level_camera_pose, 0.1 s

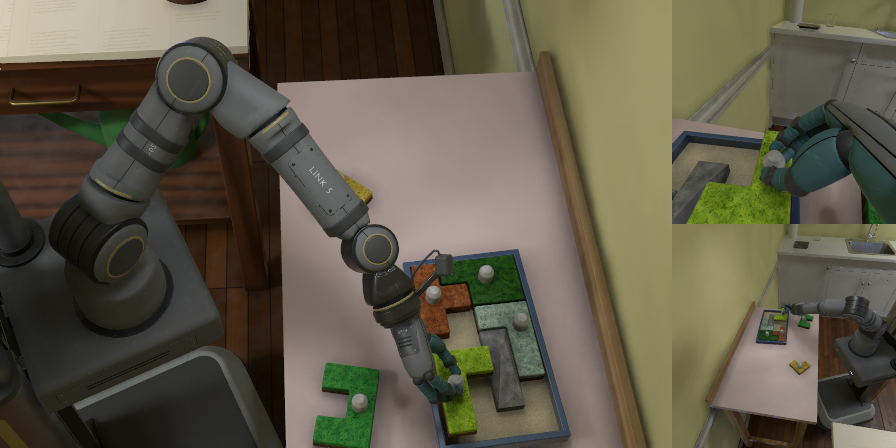R 149 1137 483, 64 76 -13, -15 -4 -99, 15, tips 13 24 104, 19 51 106, 4 52 106. Base. Camera 1215, -1 84 54, 100 1 0
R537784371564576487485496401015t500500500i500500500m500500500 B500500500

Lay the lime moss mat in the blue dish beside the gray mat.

R537785371563577487485496401000t501515495i499491497m500494498
